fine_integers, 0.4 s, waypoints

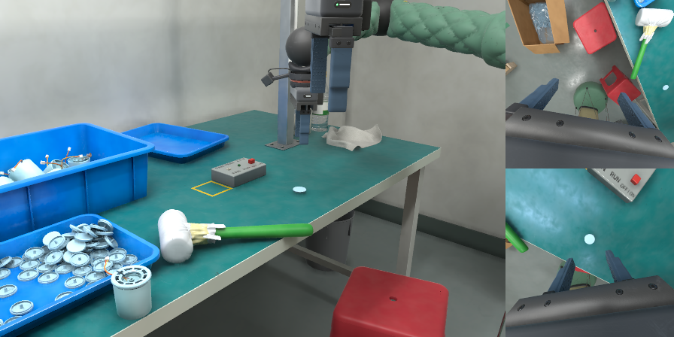R 630 -319 897, 0 0 -100, 0 -100 0, 57. L 682 168 1094, 0 0 -100, 0 -100 0, 110. Camera 811 760 1206, -6 -94 -34, -100 6 1
62967,-31891,89734,-31378,-44,41,5740,68156,16842,109450,-31391,-7,26,11000

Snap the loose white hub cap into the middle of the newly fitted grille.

62887,-31713,76626,-31370,-47,13,5740,68124,16859,109441,-31392,-12,19,11000
